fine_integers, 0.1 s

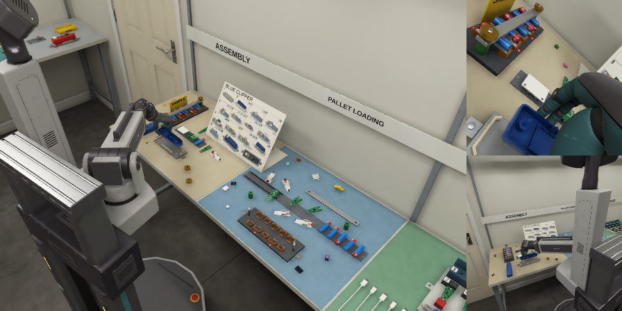R 552 282 900, 1 -1 -100, 98 -19 1, 43, tips 15 18 122, 24 76 123, 6 77 123, -8 29 64, -17 31 56. Base. Camera -511 -938 2065, 61 45 -65, 59 -81 -1
55209,28151,89975,24156,19903,16,4340,1523,1803,12168,2365,7623,12289,628,7661,12267,-783,2860,6405,-1719,3123,5641,0,0,0

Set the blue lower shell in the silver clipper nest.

54296,28862,88303,24315,19761,-22,2848,1727,3950,11675,2247,6419,12133,621,6606,12005,-802,2884,6300,-1672,3130,5706,1,-23,0
